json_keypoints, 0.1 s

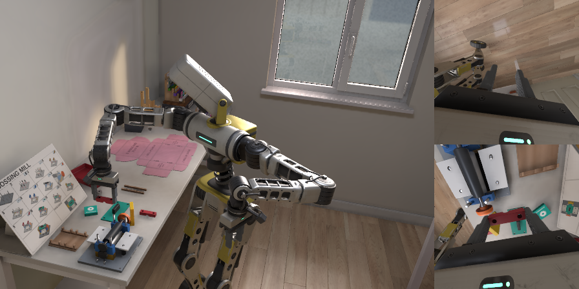R 473 -200 165, -1 0 -100, 53 -85 -1, 73. L 331 370 229, 0 -1 -100, 100 0 0, 40. Base. Camera 1121 989 1072, -66 -61 -44, -70 72 6
{"right": {"points": [473.6, -200.4, 285.2, 448.6, -160.4, 165.5, 497.5, -239.4, 164.9]}, "left": {"points": [330.7, 371.7, 348.9, 360.7, 370.1, 228.8, 300.4, 369.9, 228.9]}, "base": [0.0, 0.0, 0.000]}

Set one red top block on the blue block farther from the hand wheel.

{"right": {"points": [497.7, -160.8, 283.2, 477.4, -125.2, 163.2, 519.8, -195.1, 163.2]}, "left": {"points": [330.8, 371.5, 349.0, 360.8, 369.8, 229.0, 300.4, 369.6, 229.1]}}
